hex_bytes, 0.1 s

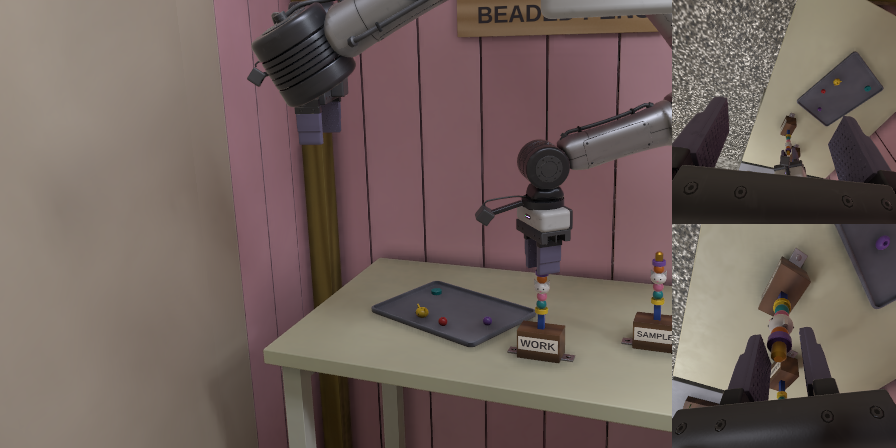R 323 493 1360, 0 100 0, -24 0 97, 30. L -41 244 1376, 0 100 0, 28 0 96, 94. Base. Camera 665, -2 28 96, 100 6 0

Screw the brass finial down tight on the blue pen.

80080080080080080087E800800800800800800000800800800
